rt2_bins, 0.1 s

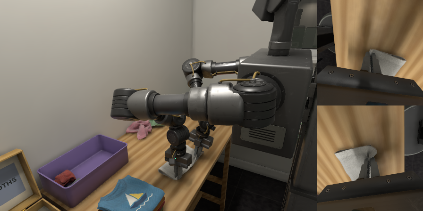R 345 -61 21, 17 -1 -98, -98 3 -17, 6. L 354 131 19, 1 0 -100, 100 -2 1, 5. Base. Camera -9 794 662, 52 -77 -37, -83 -55 -4

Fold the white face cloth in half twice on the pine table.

0 128 128 129 128 128 128 242 128 128 129 128 127 128 244 128 128 128
